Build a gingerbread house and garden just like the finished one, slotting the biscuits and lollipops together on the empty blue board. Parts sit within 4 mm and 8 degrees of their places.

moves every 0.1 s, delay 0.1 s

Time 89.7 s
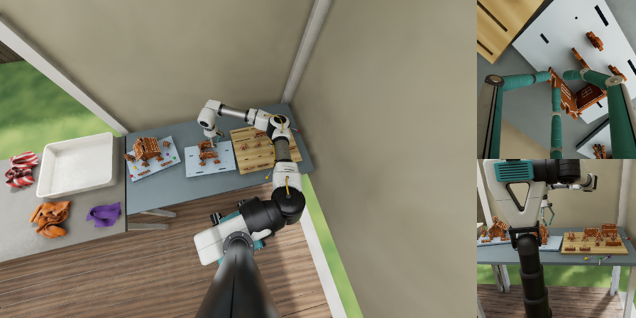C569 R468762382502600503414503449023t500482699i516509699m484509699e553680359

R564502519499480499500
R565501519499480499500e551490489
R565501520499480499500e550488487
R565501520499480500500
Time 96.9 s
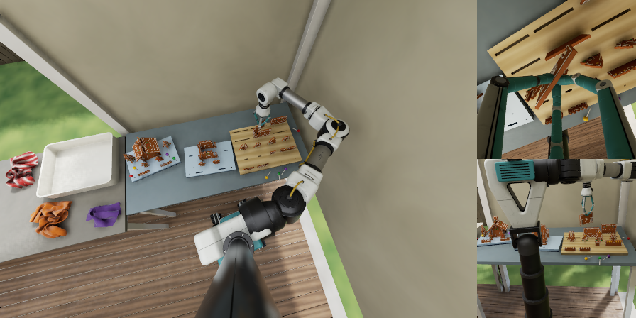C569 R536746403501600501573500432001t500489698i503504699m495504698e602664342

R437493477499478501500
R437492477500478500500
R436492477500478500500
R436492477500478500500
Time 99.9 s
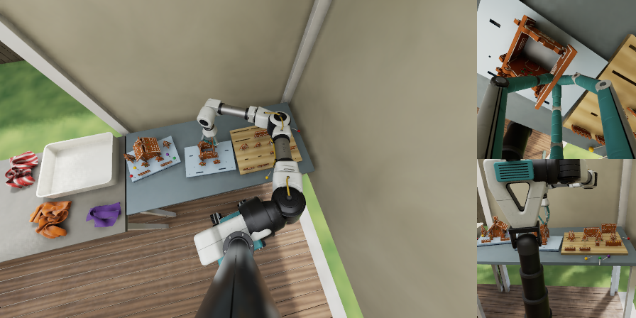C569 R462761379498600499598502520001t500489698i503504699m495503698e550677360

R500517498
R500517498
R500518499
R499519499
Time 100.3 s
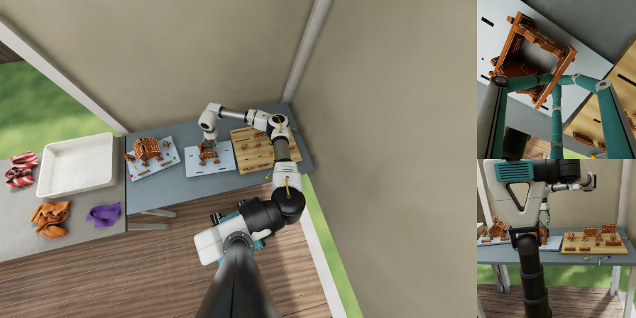C569 R462769379498600499598502520001t500489698i503504699m495503698e549681359

R499519499
R500517498
R500511498
hold
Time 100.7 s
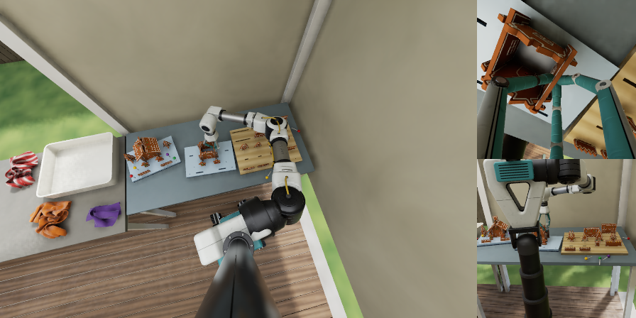C569 R462775379498600499598502520001t500489698i503504699m495504698e548683358

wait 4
R500500499
hold
hold
Rt500509497i488492494m512493495
R500499499t500501500i500500501m500500501
Rt500499500i501500500m499500500
Rt500499500i501500500m499500500
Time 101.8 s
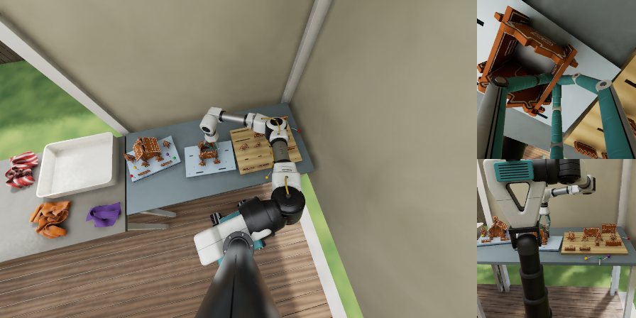C569 R462777379498600499598502520004t500488699i504505700m494504699e548684358

Rt500499499i502500499m499500499
R500498499t500498499i502501499m498501499
R500492499t500493500i511505500m493504500
R500485499t500493501i511505501m492504501
R501476499500501500500t500497501i507503501
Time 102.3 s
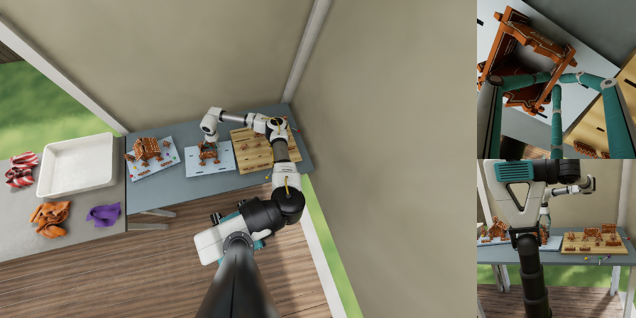C569 R463775379498600499598502520022t500480699i514509699m487508699e548683358

R505470499500504500500t500501501i502500500
R518472500500516499500
R533479501500528499500
R545487502500539499500
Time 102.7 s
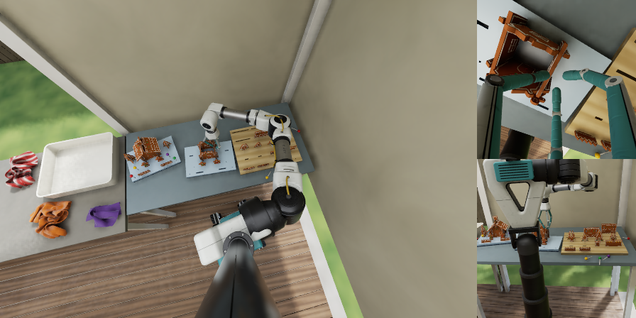C569 R466767379499600499599501510024t500481700i515509699m485509699e552680359

R551493503500543500500
R553496503500545499500
R553497503499546499500
R552497502499546499500
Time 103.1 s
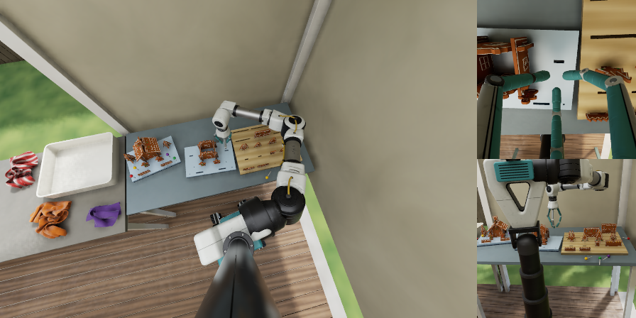C569 R483765381499600500592501461024t500481700i516509699m485509699e566679357

R552497502499547499500
R552496502500546499500
R552498502500545499500
R547502502500541499500
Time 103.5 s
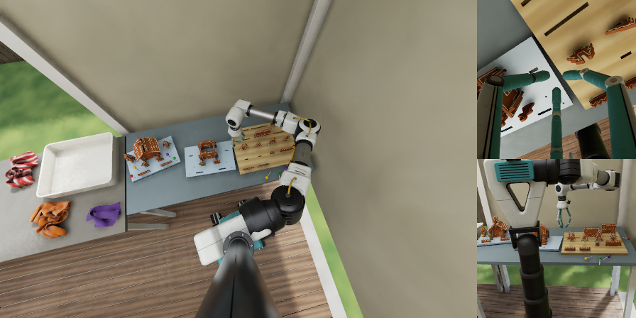C569 R501764382499600500559500419024t500481700i516509699m485509699e581678352

R539508502500535499500
R525514501500523499500
R512516500500512500500
R504512499
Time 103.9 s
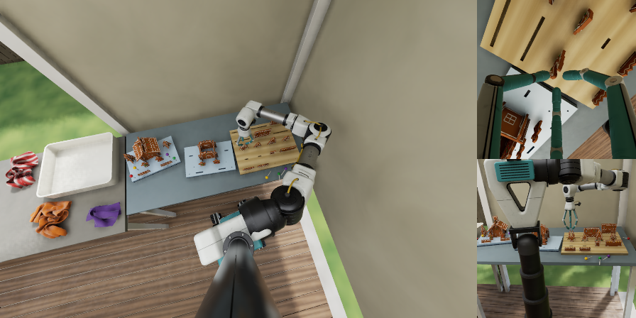C569 R513767383500600500525500403024t500481700i516509699m485509699e591677346

hold
hold
hold
R500505498
R500512499501500499500
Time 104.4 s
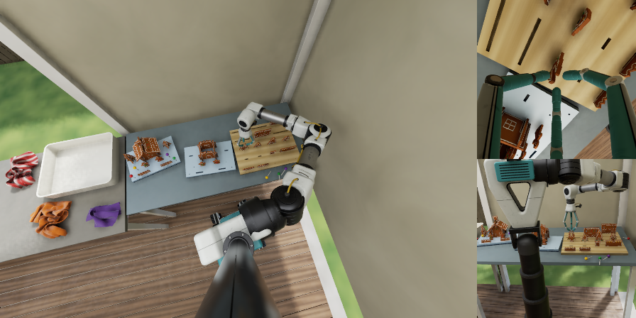C569 R513770383500600500523500403024t500481700i516509699m485509699e592678346

R500520499
R500525499e496507500
R500528499
R500529498500500500500
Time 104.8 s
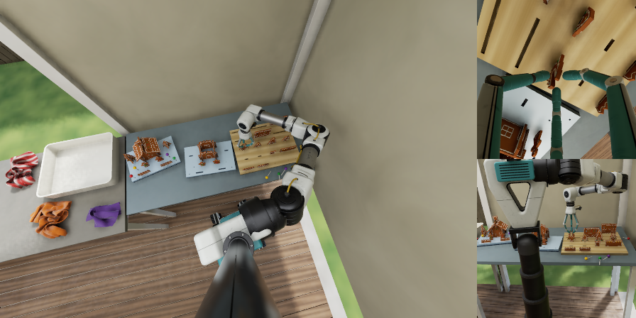C569 R514776383501600500523500403024t500481700i516509699m485509699e591680346

R499526498
R500522498
R499513499
hold
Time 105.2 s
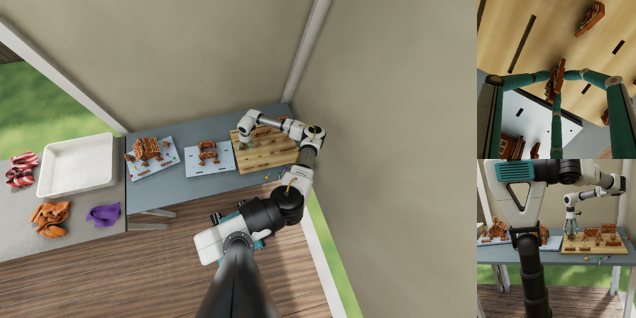C569 R514785383501600500523500403024t500481700i516509699m485509699e589684346

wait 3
R500498499
hold
R500497499
hold
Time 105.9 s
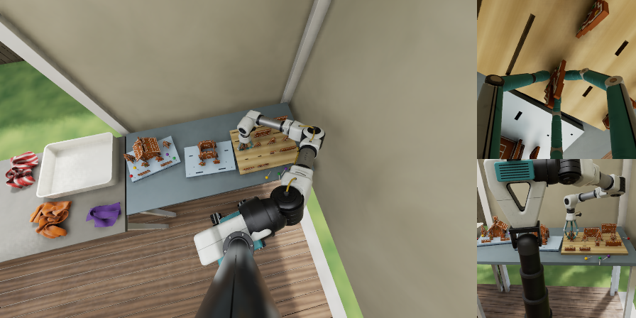C569 R514787383500600500523500403024t500481700i516509699m485509699e589684346

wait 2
R499499499t500503500i498499501m501499501
R499500499t500506500i496498501m503498501
Ri496497500m504498500
Rt500506500i494497500m505497500
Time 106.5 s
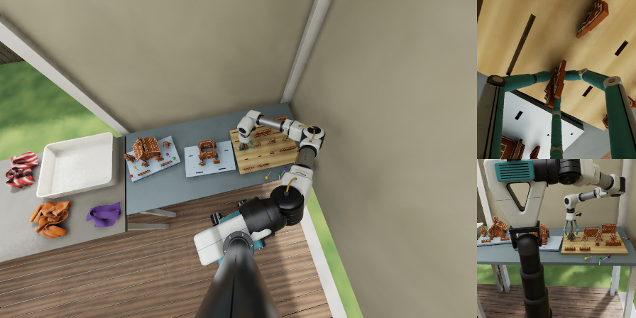C569 R514787383500600500523500403019t500485700i514508700m486508700e589684346

Rt500506500i495497500m505497500
Rt500502500i495497500m505497500
Rt500500499i500499499m506496499
Rm506496499
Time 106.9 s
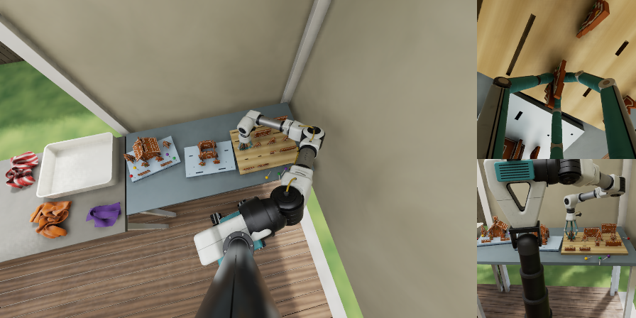C569 R514787383500600500523500403009t500489700i509506701m491506700e589684346

Rt500507498i493495497m505497498
Rt500516495i483490493m512492494
Rt500522492i476485489m520486489
R499498498t500523490i477484488m522483487
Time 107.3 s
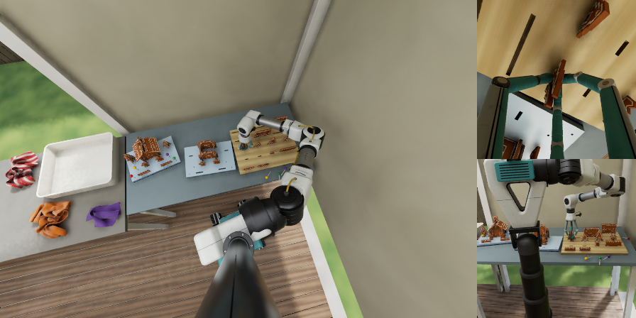C569 R514787383500600500523500403003t500490699i505505699m495505699e589684346

R499493498t500522491
R500487498i479483489
R500480499t500521492i479483488m521483488
R500474499
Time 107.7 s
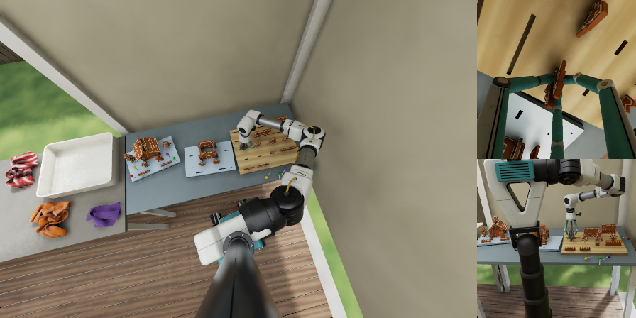C569 R514786383500600500523500403002t500491699i504505699m496505699e589684346

R498464499
R494455498i480482488m520482488
R483450496
R470450494
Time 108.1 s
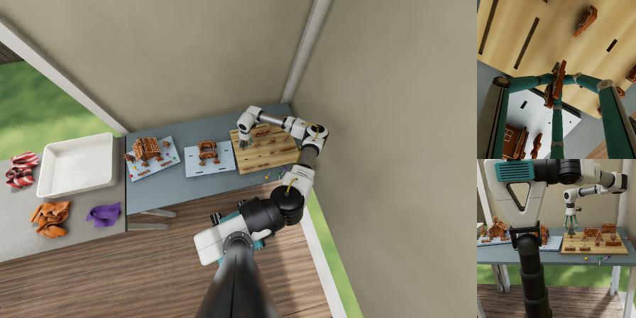C569 R513775383500600500523500403002t500490699i504504699m496504699e591680346

R455461492499501500500
R444473491i480481488m519481488e461498520
R437484490500502500500
R435490490
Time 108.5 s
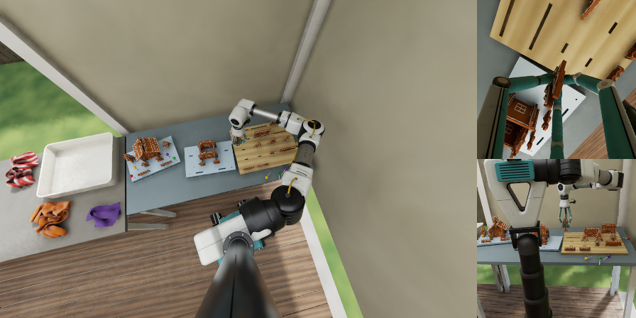C569 R500761381500600500522500402002t500490699i504504698m496504699e583677351

R434492489
R434493489500501500500i481480488
R434493489
R434493490t500522491m518481489
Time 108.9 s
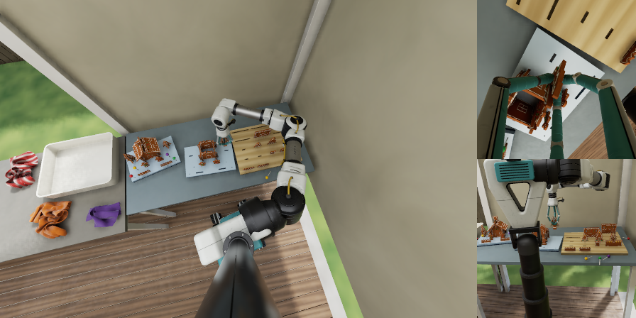C569 R476758378500600500520500402002t500490699i504504698m496504699e559679358

R435493489501501500500
R434493489501502501500
R434493489i477486488m523486488
R434493489
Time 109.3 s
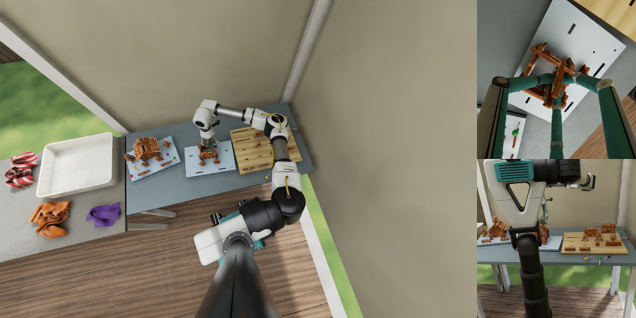C569 R457756375500600500519500402001t500489699i504503698m496503699e544679359

R435494489500501500500
R435496490
R438506490501501500500
R443518491501501501500
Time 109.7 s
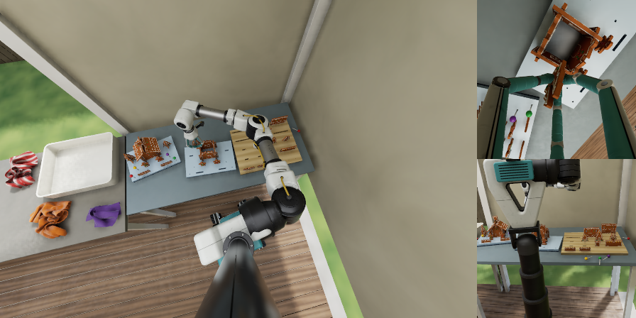C569 R435755372500600499518499402002t500490699i504504698m496504699e523679357

R458536492
R474549495501501501500
R489554497
R497550499
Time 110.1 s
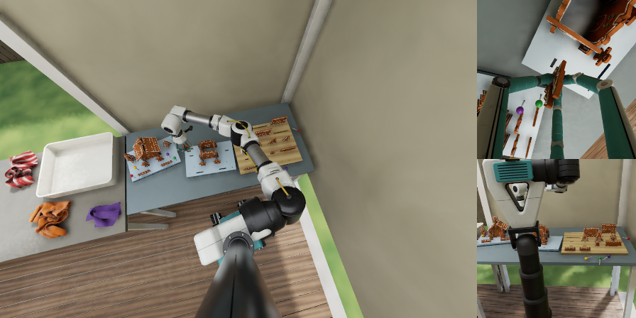C569 R420765370500600500517500401002t500490699i504504698m496504699e507682351

R500538499i477484487m523484487
R500526499
R500514498
hold
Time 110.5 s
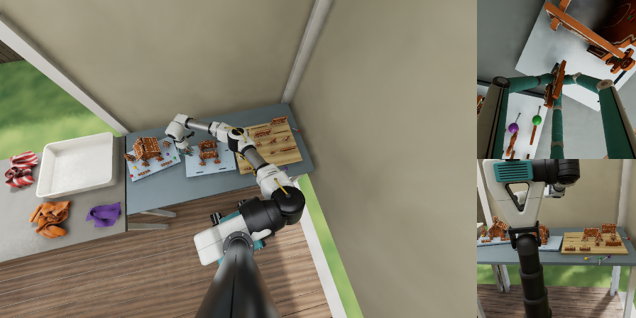C569 R419780370500600500517500401002t500490699i504504698m496504699e504688347

hold
hold
R500500500
R501500501
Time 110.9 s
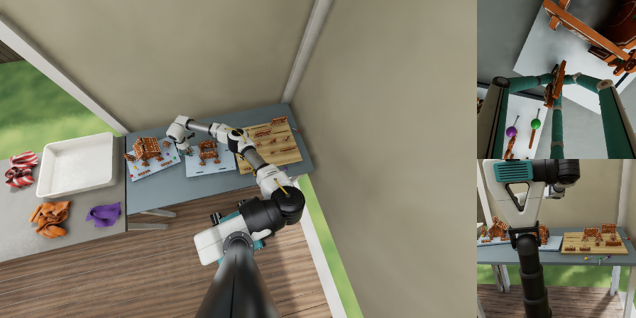C569 R419781370500600501517501401002t500490699i504504698m496504699e504689346

R501501501
hold
R500502499
R499502498500499500500
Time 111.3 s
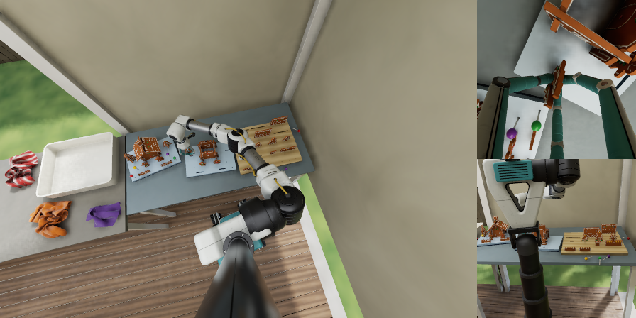C569 R419782371500600500517500401002t500490699i504504698m496504699e503689346

R499504498
R500504498
hold
hold
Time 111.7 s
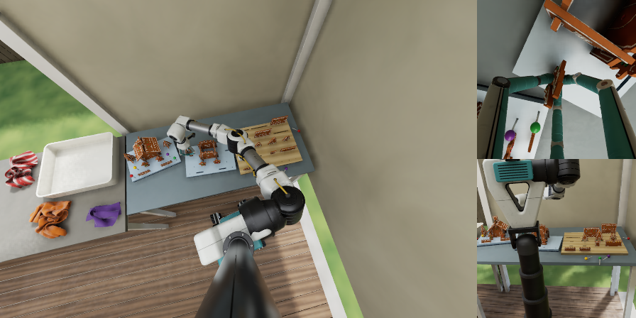C569 R419784371500600500517500402002t500490699i504504698m496504699e503690346

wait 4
R499500498
Rt500521492i477483487m522483487
hold
hold
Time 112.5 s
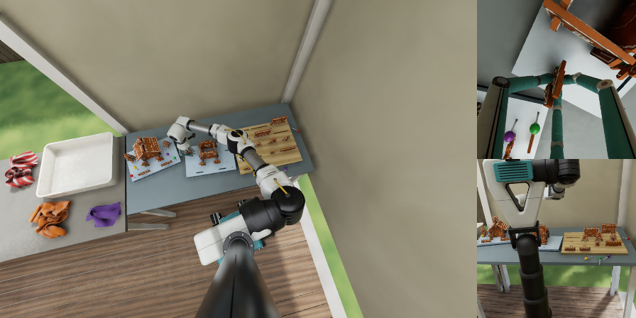C569 R419784371500600500517500402001t500490699i504504698m496504699e503690345

R500501498
R500504498501500499500
R500506497502500499500
R499506497503500499500
hold
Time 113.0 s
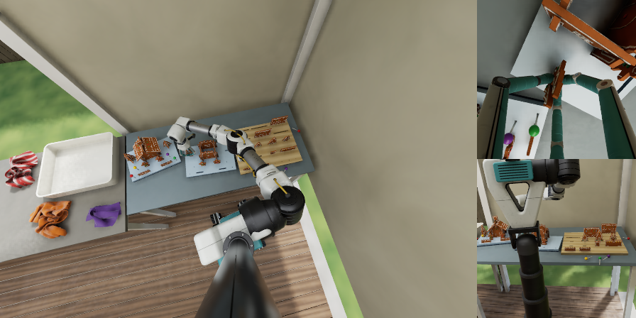C569 R419785371500600501517501402001t500490699i504504698m496504699e502691345

hold
hold
hold
Rt500511496i488491494m512491494
Rt500501500i500500501m500500501
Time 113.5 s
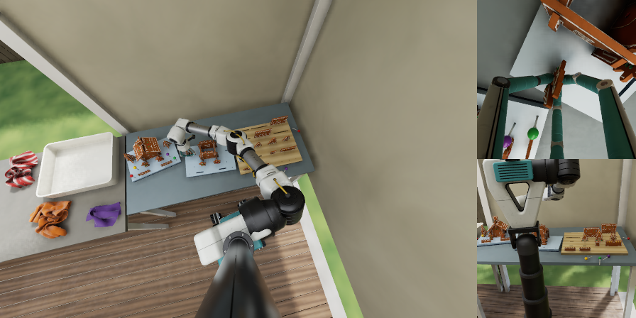C569 R419787370501600503517503402002t500490699i504504698m496504699e502691345

Rt500499500i501500500m499500500
Rt500499500i501500500m499500500
Rt500499499i501500499m499500499
R500498498t500498499i502501499m498501499
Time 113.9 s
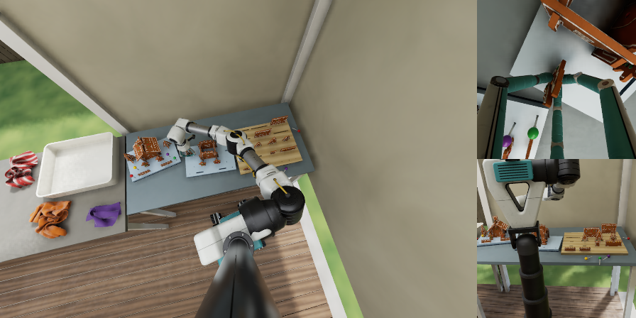C569 R419786370501600503517503402006t500487700i506505699m494505699e502691345

R500492498t500492500i510505500m489505500
R500485498t500486500i516507500m485507500
R499477498t500484501i517508501m483508501
R499472498t500487500i514507500m487507500
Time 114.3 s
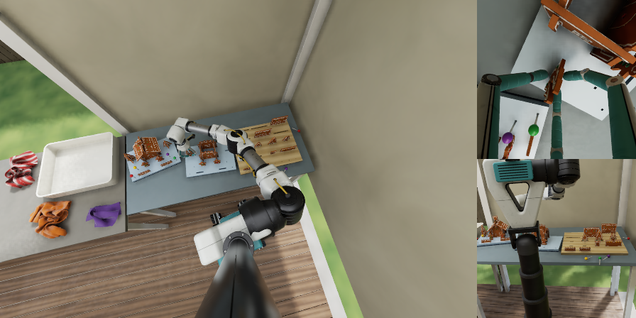C569 R419784370501600503517503402033t500475699i519511699m481511699e503690345

R500468498t500494500i508504500
R500467498
R500466498
R502464498
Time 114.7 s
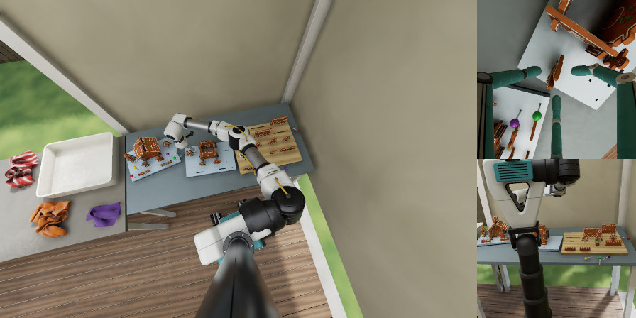C569 R419774370501600503517503402054t500466699i529516699m471517699e505686348

R511460500
R523459502
R541468506
R555482509499500500500
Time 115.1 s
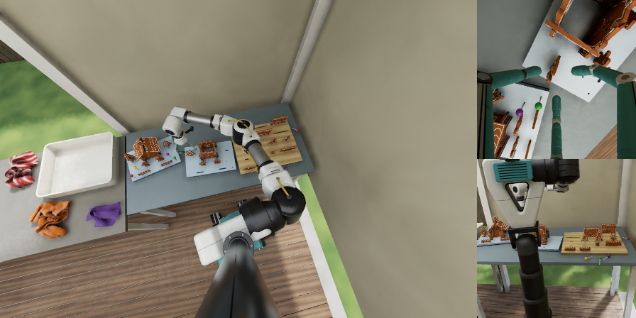C569 R424761371500600503517503402055t500466699i529516699m471517699e510680352

R564494511499499500500
R567501511
R568503511
R567503511
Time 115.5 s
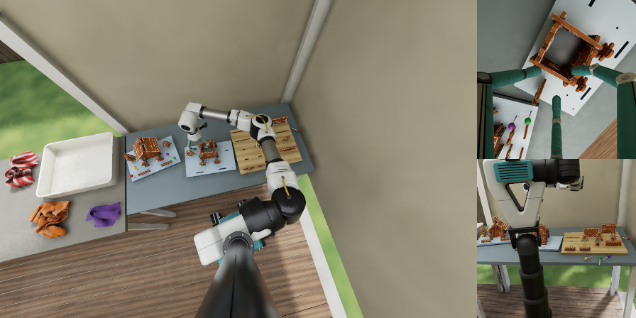C569 R445759374500600503518503402055t500466699i529516699m471517699e530679358

R567503511
R567503511499499499500
R567503511
R567503511
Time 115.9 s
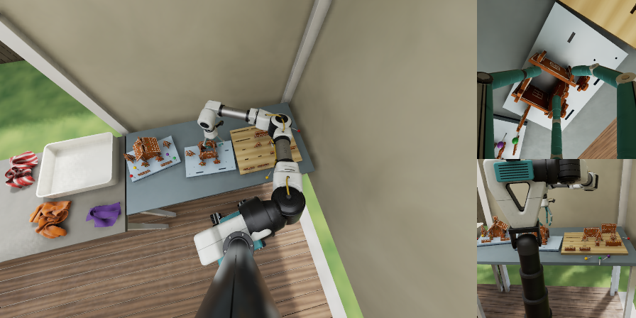C569 R467760378500600502519502402055t500466699i529516699m471517699e552679359

R567503511
R567503511499499500500
R567503511
R567502511
